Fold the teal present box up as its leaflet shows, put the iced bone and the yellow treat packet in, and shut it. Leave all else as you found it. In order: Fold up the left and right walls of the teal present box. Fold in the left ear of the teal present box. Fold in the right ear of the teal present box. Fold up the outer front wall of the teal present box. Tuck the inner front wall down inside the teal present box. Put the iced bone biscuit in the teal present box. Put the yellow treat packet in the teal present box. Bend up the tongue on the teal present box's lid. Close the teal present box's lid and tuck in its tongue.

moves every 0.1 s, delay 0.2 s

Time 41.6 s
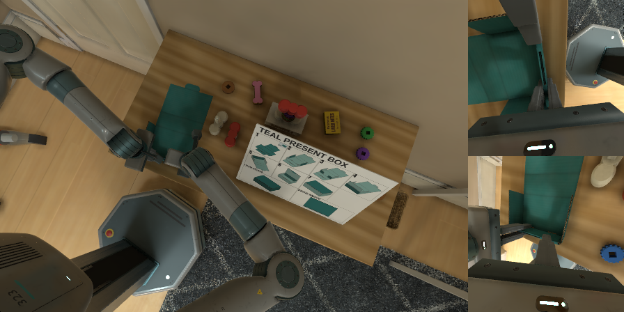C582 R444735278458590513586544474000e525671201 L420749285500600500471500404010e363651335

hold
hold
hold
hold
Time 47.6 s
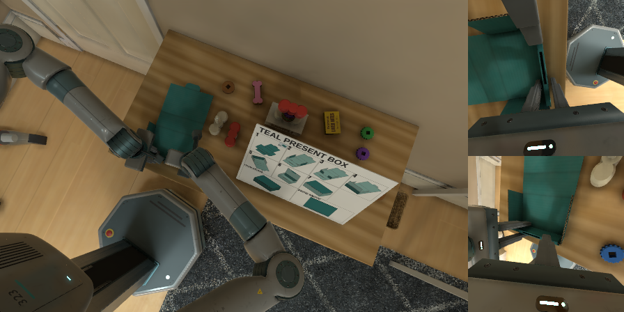C582 R444736278459590513586543474000e525671201 L421748285500600500470501404026e363651335

L501502500
hold
hold
hold
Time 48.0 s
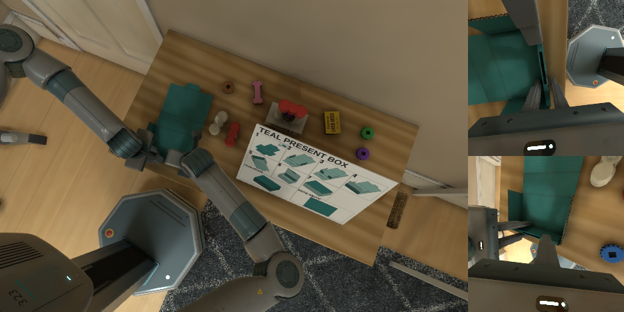C582 R444736278459590513586543474000e525671201 L420748285500600500470500404026e363651335

R503494499 L501487501500500500503
R505477502498500498514 L502472501
R511466514498499495513 L502459501e491469509
R517463527499497492527 L502455501500498501505e493467508
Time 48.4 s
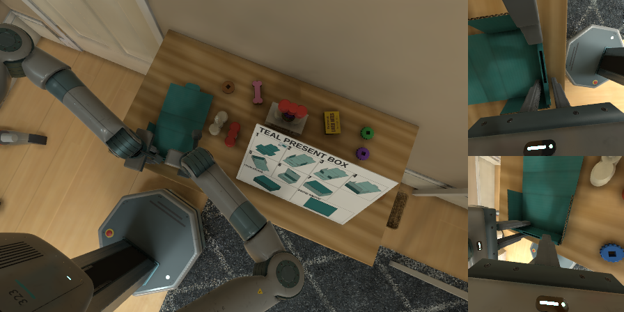C582 R444735278459590512586543473000e525671201 L420746285500600500470500404029e362650335

R522469537498496490500 L503457504500492501500e492469507
R526475543497495488520 L504462509500485501504e489474506
R528478545497495488500 L507471514500479500500e485480506
R529480546497496487514 L507478516499475500504
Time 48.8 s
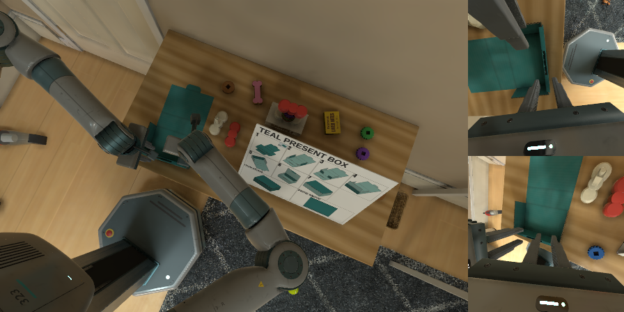C582 R450723286467594510590535475040e525663209 L421731285500600501475501403038e362640337

R529479546497496487500 L508482517499473500500
R529479546498496487514 L508484517500473501504
R529479546498496487500 L508484518500473501500
R529479546498496487514 L508485517500473500504
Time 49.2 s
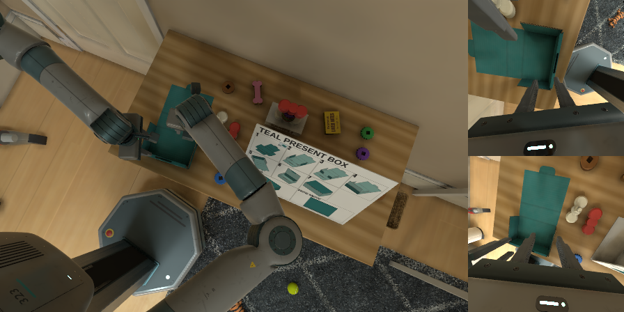C582 R459716302480598505596521479069e520653224 L423723290500600500503500400046e359635339

R529479546498495487500 L508485517500472500500
R527480544498496488500 L507486516500474500500
R520486531499497491500 L506490512500482500500
R512493517 L504495506500490500500
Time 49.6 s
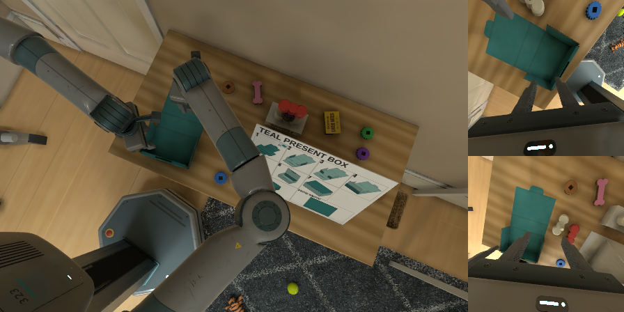C582 R468708317494600501599506484083e513643238 L425717296500600500534500406050e358633339

L503500502
hold
R501502501500500500500
R501502501
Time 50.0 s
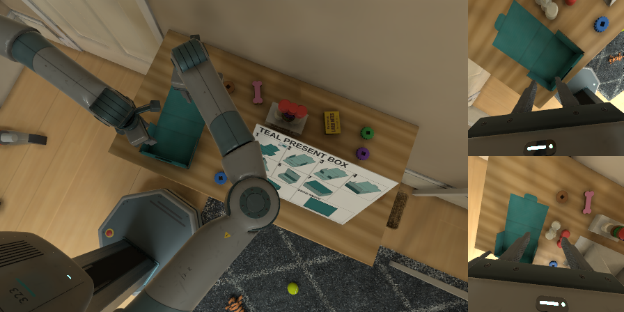C582 R472705323500600500599500486083e507638244 L426715298500600500546500411050e357631339

hold
hold
B502498500
B509493500
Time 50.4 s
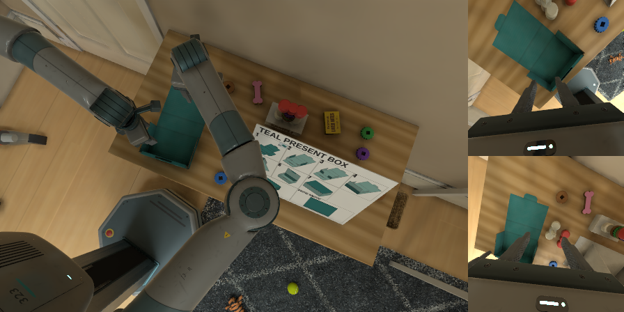C582 R472705323500600500599500486083e507638244 L426715298500600500546500411050e357631339

B519486500
B529478500
L505503502 B537471500
B544467501
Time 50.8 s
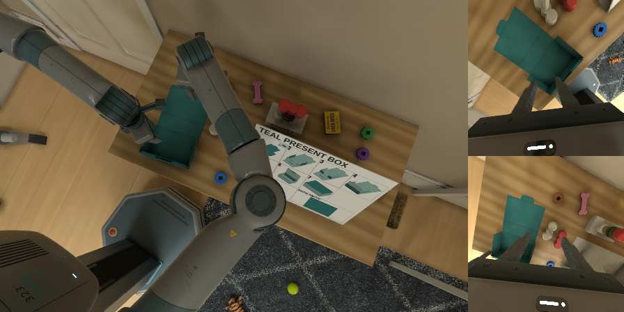C582 R475704324500600500599500486083e512638246 L429715299501600500546500411050e362632341

B548463502
B549462502
B548462500
B545465499
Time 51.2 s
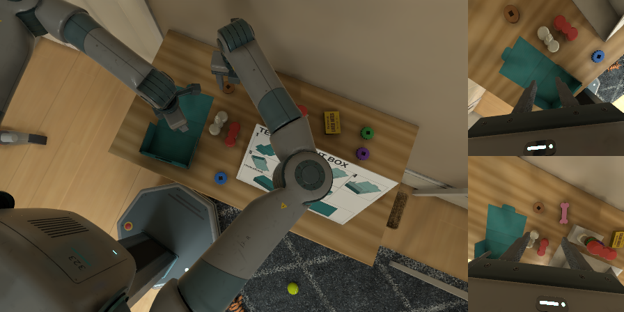C582 R501707335500600499599500486083e534638252 L454717310500600499546499411050e384631348

B540469500
B533475500
B525482500
R498499497 B515490500
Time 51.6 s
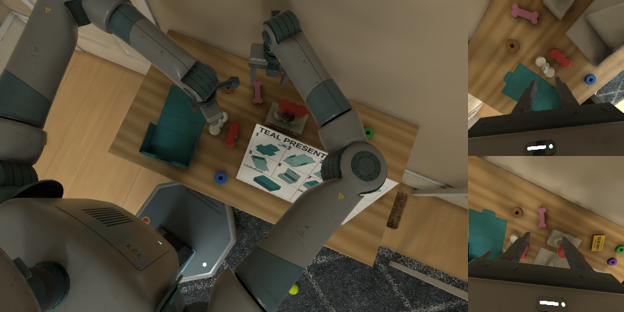C582 R524706340499600500599501486083e559638258 L478716315500600500546500411050e408631355

hold
hold
hold
hold
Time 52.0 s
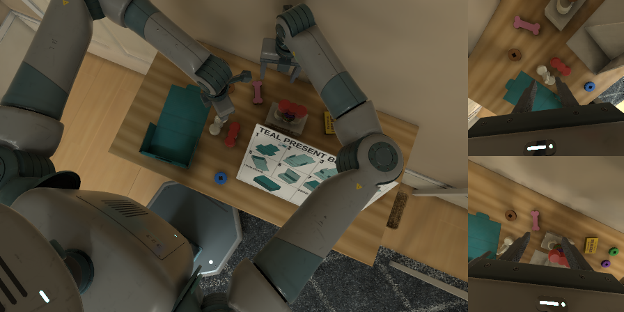C582 R529705342500600500599500486083e567638261 L483716318500600500546500411050e416631358

hold
hold
hold
hold
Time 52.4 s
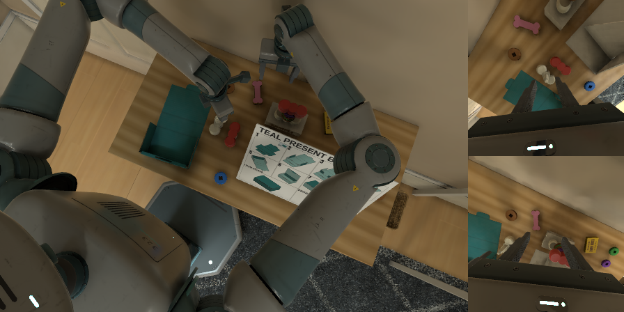C582 R529705342500600500599500486083e567638261 L483715318500600500546500411050e416631358

hold
hold
hold
R516500490499511501504
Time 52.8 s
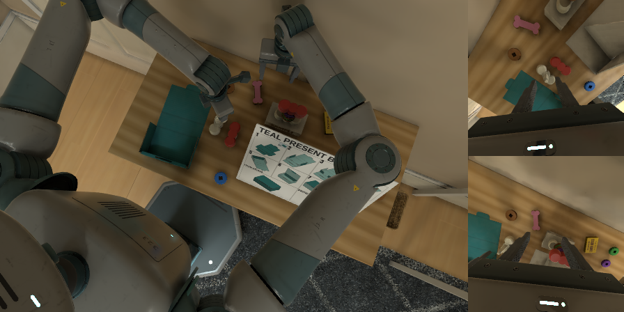C582 R529705342500600500599500486083e567638261 L483715318500600500546500411050e416631358

R531499482498522502508 L502500499500499500500
R544498476498531503500 L509502506500491500500
R547498474498534503504 L519503514500482500500
R548498474498535503500 L526505521500476500500
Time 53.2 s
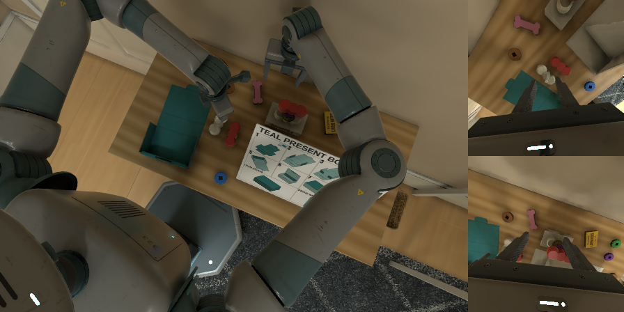C582 R535705339499600499596501472091e569638259 L483715318500600500547500412050e416631358

R548499475497535503505 L529505524500473500500
R548499475497535503500 L529506525501473500500
R548499475497535503504 L529506525501472500500
R548502475497535503500 L529508524501472500500
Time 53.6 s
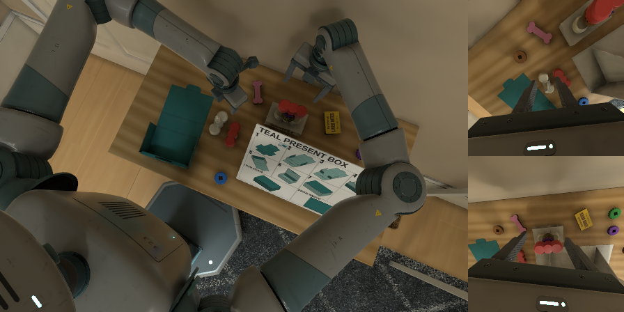C582 R551704331494600498577503437100e578639248 L491717325500600500568500427050e419633357

R548507476497534503503 L530511524500472500500e504509498
R546520479497532503500 L530516524500472499500e506511497
R542532482498529503503 L530521525501473499500
R538542485498526502500 L529525525501473499500
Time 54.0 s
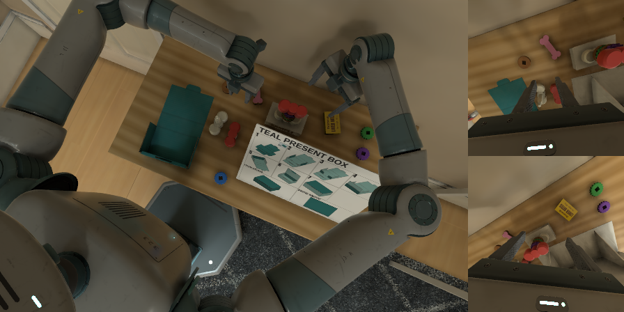C582 R566705323490599497546503411107e584640238 L501719333499600499588500453050e425635355

R535548487498524502503 L529527525501473500500
R533550489498523502500 L529528524501472500500
R531548489499522501500 L528527523501474500500
R523535492499515501500 L520520516501481499500
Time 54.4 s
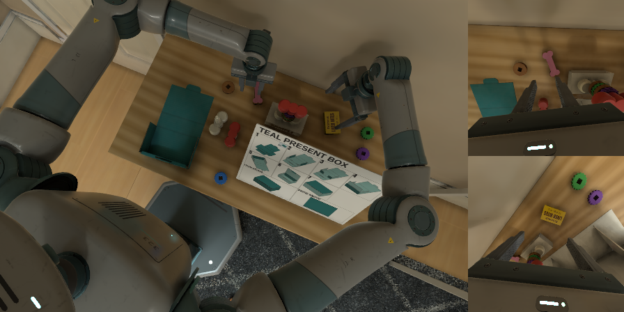C582 R579718319486599498517501401113e586645232 L511727342499600499598501482050e432640352

R513519495500508500500
hold
hold
hold
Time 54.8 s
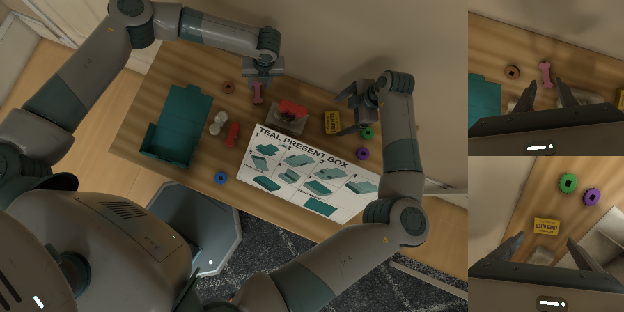C582 R586729317484599500501500400113e586651231 L517733347499600499600501503050e438645348

hold
hold
R500501498
R499500497 L501500497
